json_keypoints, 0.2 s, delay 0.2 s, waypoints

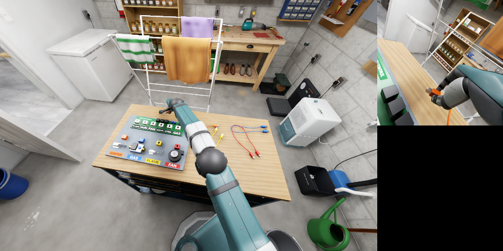R 193 830 59, -8 22 -97, 33 93 18, 2, tips 16 34 124, 16 58 126, 7 44 66. Base. Head 58 52. Camera -20 237 684, 33 52 -79, 85 -53 0
{"arm": {"points": [202.7, 803.9, 176.1, 189.6, 820.1, 57.4, 196.9, 840.4, 61.4], "thumb": [15.5, 33.9, 123.9], "index": [15.8, 57.8, 125.6], "middle": [6.7, 43.7, 65.8]}, "base": [0.0, 0.0, 0.000], "head": [1.013, 0.908]}

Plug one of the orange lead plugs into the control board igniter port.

{"arm": {"points": [191.4, 799.4, 232.8, 185.9, 817.8, 113.9, 191.0, 836.7, 118.3], "thumb": [16.2, 41.4, 121.8], "index": [17.2, 50.4, 123.1], "middle": [6.7, 43.8, 63.2]}, "head": [0.997, 0.906]}
